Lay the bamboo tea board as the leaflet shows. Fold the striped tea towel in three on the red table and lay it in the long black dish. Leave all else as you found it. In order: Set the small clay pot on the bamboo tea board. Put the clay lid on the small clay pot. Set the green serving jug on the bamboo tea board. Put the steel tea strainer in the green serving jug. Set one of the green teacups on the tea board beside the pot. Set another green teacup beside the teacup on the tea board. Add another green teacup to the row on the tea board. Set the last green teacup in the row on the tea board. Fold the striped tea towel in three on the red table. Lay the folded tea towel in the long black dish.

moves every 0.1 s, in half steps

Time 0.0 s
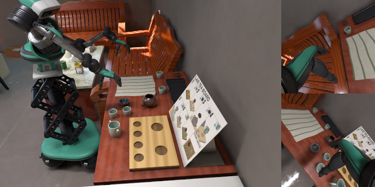C533 R446653506500600501591500541096t515488623i521606624m504606625r487607622l472604602e369545477 L457653635500600500409500459096t515512623i521394624m504394625r487393622l472396602e364640658

hold
R500498500
L500506500e501510494
Re488508502 L500512500e500520489
Re483514504 L500520500e500530489
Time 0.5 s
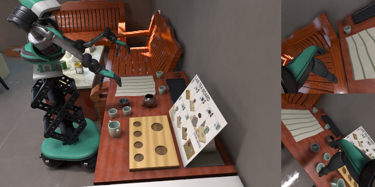C533 R446653506500600501591500541096t515488623i521606624m504606625r487607622l472604602e368546477 L457655635500600500409500459096t515512623i521394624m504394625r487393622l472396602e364642657

R500496500e477518503 L500520500e502532490
Re474524504 L498526499e504538491
Re470528504 L500530500e503542493
R497498501e468532508 L499536502e505548493
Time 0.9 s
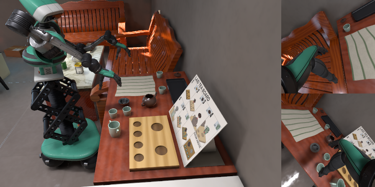C533 R446653506500600501591500541096t515488623i521606624m504606625r487607622l472604602e363550478 L457661635500600500409500459096t515512623i521394624m504394625r487393622l472396602e365650655

Re466536509 L500536500e507550494
Re466542509 L500538500e508554492
Re460554502 L500540500499500502500e508556492
Re454574491 L500542500e508558492
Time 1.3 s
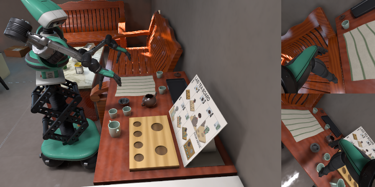C533 R446653506500600501591499541096t515488623i521606624m504606625r487607622l472604602e356559480 L457670635499600499409499459096t515512623i521394624m504394625r487393622l472396602e366661654

R498498499e451590481 L500542500e509558495
Re456596481 L500542500e507558494
Re464596482 L500540500e507556494
R498498499e473592486 L500538500e507554494
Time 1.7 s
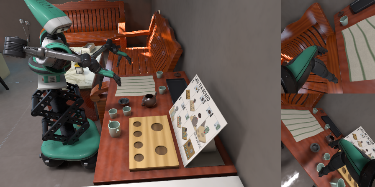C533 R446653506501600501591499541096t515488623i521606624m504606625r487607622l472604602e347578477 L457679635499600499409499459096t515512623i521394624m504394625r487393622l472396602e367673653

Re480584491 L500536500e507552494
Re487574494 L500532500e508548492
R500500500e493566497 L500528500e508544492
Re495554496 L500522500e506538492
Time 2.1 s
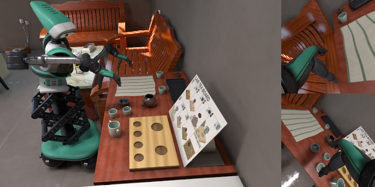C533 R446653506501600500591499541096t515488623i521606624m504606625r487607622l472604602e343594475 L457685635499600499409499459096t515512623i521394624m504394625r487393622l472396602e369683651

R500502500502500501500e499542497 L500520500e503532493
Re501530498 L498514499501500498500e501524492
R499502502 L498508499e501518492
Le501510492
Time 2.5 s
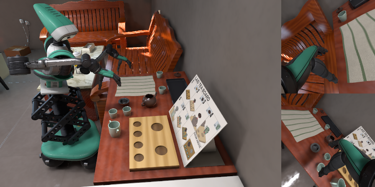C533 R446653506500600501591499541096t515488623i521606624m504606625r487607622l472604602e343601475 L457688635500600500409500459096t515512623i521394624m504394625r487393622l472396602e370688650

hold
hold
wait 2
Lt500502499i500497498m500499499
Lt500509496i500489495m500493497r500497498l500499499
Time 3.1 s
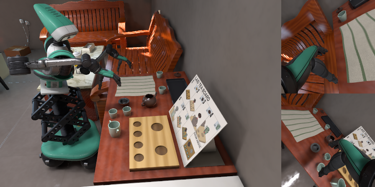C533 R446653506500600501591499541096t515488623i521606624m504606625r487607622l472604602e343601475 L457688635500600500409500459096t515513623i521394624m504393625r487393622l472396602e370689649

L500500500t500517490i500481488m500485491r500489494l499493495
Lt499519487i500479486m500483489r500485491l499489492
Lt500515488m500484487r500484489l498481484
Lt499509492i500492492m500489491
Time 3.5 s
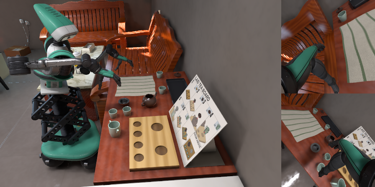C533 R446653506500600501591499541096t515488623i521606624m504606625r487607622l472604602e343601475 L457688635500600500409500459096t515534609i521373610m504374612r487376611l471382592e370689649

Lt499504496r500494494l499492492
Lr500494495l499496495
Lt501501499m500499499l499496496
L500498500
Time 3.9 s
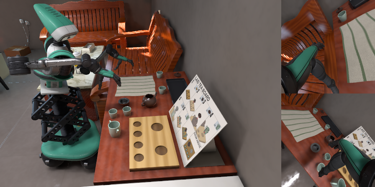C533 R446653506500600501591499541096t515488623i521606624m504606625r487607622l472604602e343601475 L457688635500600500409500459096t514536606i521370607m504370608r487370605l470376585e370689649

L501490503502504496500r500499499e500496515
L502478505503512493500e501488538
L500466509503518488500e500480561
L496458509503524488500e498472580
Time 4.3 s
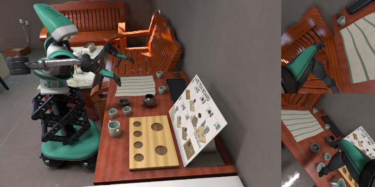C533 R446653506500600501591499541096t515488623i521606624m504606625r487607622l472604602e343601475 L457682637506600502406506467096t515537606i521370607m504369608r487369605l469375583e370687656

L488454508503528488500e494462593
L477454508504530491500e489450602
L464460508504532495500e480440607
L452468510502532501500e470432605
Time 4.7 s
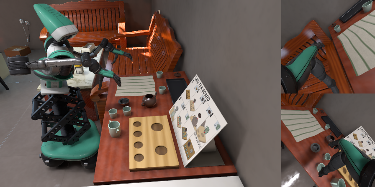C533 R446653506500600501591499541096t515488623i521606624m504606625r487607622l472604602e343601475 L452674638512599504401512489096t515537606i521370607m504369608r487369605l469375583e368677676

L441476509501528507500e463428595
L436484512500524511500e459428585
L434492511496520514500e456434572
L441496511495514515500e458444556
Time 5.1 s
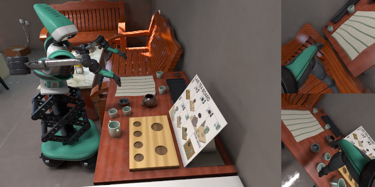C533 R446653506500600501591499541096t515488623i521606624m504606625r487607622l472604602e343601475 L439671640506600502400505505096t515537606i521370607m504369608r487369605l469375583e360663694

L450496509494510513500e465454540
L465498506496506509500e474468526
L481498503e486484513
hold
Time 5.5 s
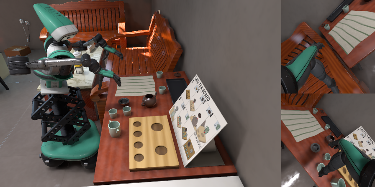C533 R446653506500600501591499541096t515488623i521606624m504606625r487607622l472604602e343601475 L433671641501600500400501508096t515537606i521370607m504369608r487369605l469375583e354656700

hold
L500500500
hold
Lt500495505i500505505m500505505r500506505l501504505
Lt500489509i500511509m500511509r500511509l502508509
Lt500488509i500513510m500512510r500512510l502509510
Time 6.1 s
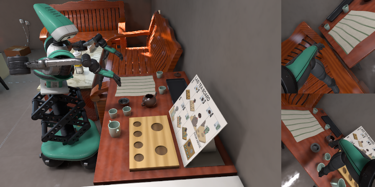C533 R446653506500600501591499541096t515488623i521606624m504606625r487607622l472604602e343601475 L433671641500600500400500508096t515532611i521375612m504374613r487374609l470379588e354656700

Lt500491506i500507505m500506504r500505504l502507507
Lt500496503i500501500m500501500r500504503
Lt500499500i500504501m500502500
Lt500507495i500502501m500502501
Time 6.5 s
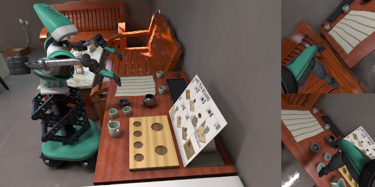C533 R446653506500600501591499541096t515488623i521606624m504606625r487607622l472604602e343601475 L433671641500600500400500508096t515523617i521382616m504380617r487382615l472386595e354656700

Lt500501499m500503502
Lt500495503i500499499m501500500
Lt500481508i500506502m500504501
Lt500499500i500500501m500500501
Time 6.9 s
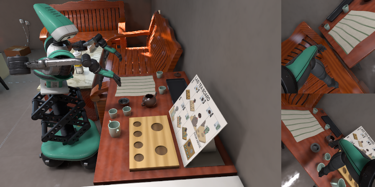C533 R446653506500600501591499541096t515488623i521606624m504606625r487607622l472604602e343601475 L433671641500600500400500508096t515520619i521385617m504383618r487382616l472386595e354656700

Lt500497501i500499500m500500501
Lt500487503i500504501m500503501
Lt500504499i500499500m500499500
Lm500499500
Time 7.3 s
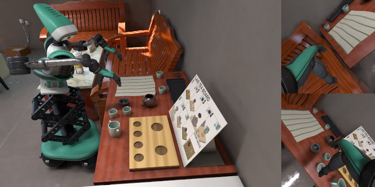C533 R446653506500600501591499541096t515488623i521606624m504606625r487607622l472604602e343601475 L433671641500600500400500509096t515511621i521388619m504385619r487382616l472386595e354656700

hold
hold
hold
B502496498
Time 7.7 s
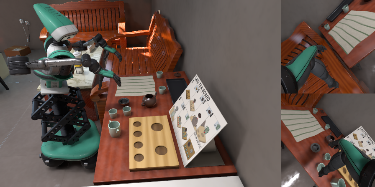C533 R446653506500600501591499541096t515488623i521606624m504606625r487607622l472604602e343601475 L433671641500600500400500509096t515522618i521384618m504383619r487382616l472386595e354656700

B505488493
B508479488
B512470483
B515461479
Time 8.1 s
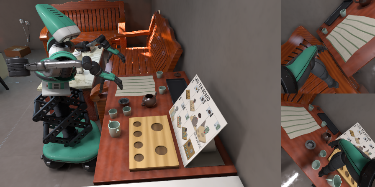C533 R451653494500600501593499537096t515488623i521606624m504606625r487607622l472604602e346601469 L443671630501600500401501512096t515522618i521384618m504383619r487382616l472386595e364656693

B518453474
B520447470
B522441467
B523437465
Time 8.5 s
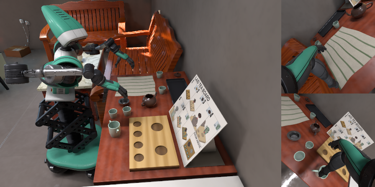C533 R460653467500600501596499529096t515488623i521606624m504606625r487607622l472604602e352601452 L463671603500600500402500521096t515522618i521384618m504383619r487382616l472386595e389656674

B525434463
B525432462
B525431462
B525433463
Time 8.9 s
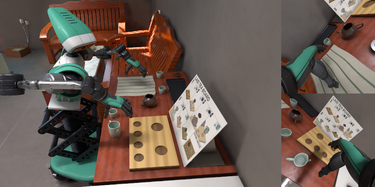C533 R467653431500600501598499518096t515488623i521606624m504606625r487607622l472604602e359601428 L486671566500600500405500531096t515522618i521384618m504383619r487382616l472386595e419656645

B524436464
B522440467
B520445470
L497498503500500500500 B518452473
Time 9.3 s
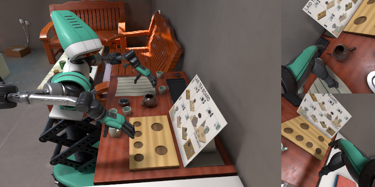C533 R471653400500600501600499509096t515488623i521606624m504606625r487607622l472604602e363601406 L502671532500600500408500540096t515522618i521384618m504383619r487382616l472386595e443656617

B516460477
B513468482
B509477487
B505486492
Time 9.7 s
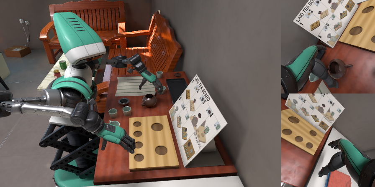C533 R471654384500600501600500504096t515488623i521606624m504606625r487607622l472604602e364601394 L509671515500600500410500545096t515522618i521384618m504383619r487382616l472386595e456656600

L497498503
hold
hold
hold
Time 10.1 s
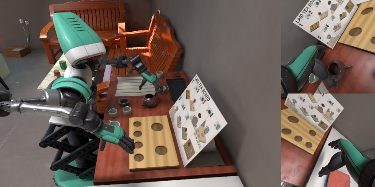C533 R471653384501600501600499504096t515488623i521606624m504606625r487607622l472604602e364601393 L508671515500600500411500545096t515522618i521384618m504383619r487382616l472386595e457656598

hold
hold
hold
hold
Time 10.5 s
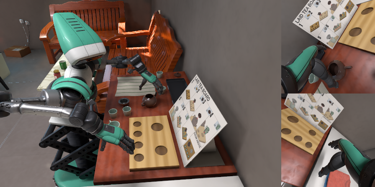C533 R471653384501600501600499504096t515488623i521606624m504606625r487607622l472604602e364601393 L508671514500600500411500545096t515522618i521384618m504383619r487382616l472386595e457656598

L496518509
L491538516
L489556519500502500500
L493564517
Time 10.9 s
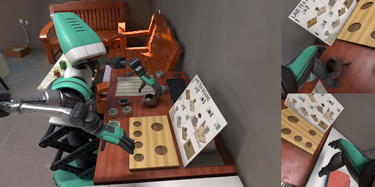C533 R471653384501600501600499504096t515488623i521606624m504606625r487607622l472604602e364601393 L507679517500600500411500545096t515522618i521384618m504383619r487382616l472386595e452658601

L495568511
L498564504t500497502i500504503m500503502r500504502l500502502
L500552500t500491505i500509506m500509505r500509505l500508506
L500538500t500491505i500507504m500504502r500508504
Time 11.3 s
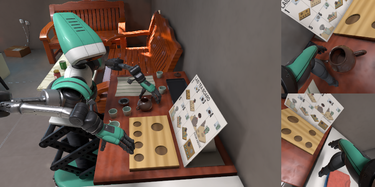C533 R471653384501600501600499504096t515488623i521606624m504606625r487607622l472604602e364601393 L507691518500600500411500546096t515518621i521389622m504388622r487388619l472390599e447662603

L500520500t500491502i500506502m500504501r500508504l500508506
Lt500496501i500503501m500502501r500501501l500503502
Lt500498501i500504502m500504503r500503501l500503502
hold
